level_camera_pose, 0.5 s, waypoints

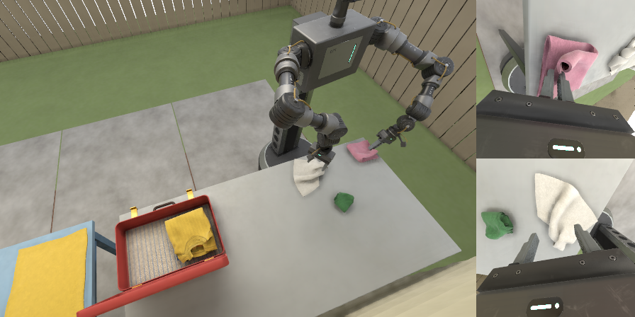R 362 993 648, 0 100 0, -75 0 66, 70. L 746 1114 834, -55 82 -16, -79 -57 -23, 9. Base. Camera 1146, -2 82 57, 100 3 0
R591748412500600500425500566070 L686778458445582484421443477009 B500500500

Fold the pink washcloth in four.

R591748412500600499425501566070 L689778459451586486417449476025 B500500501
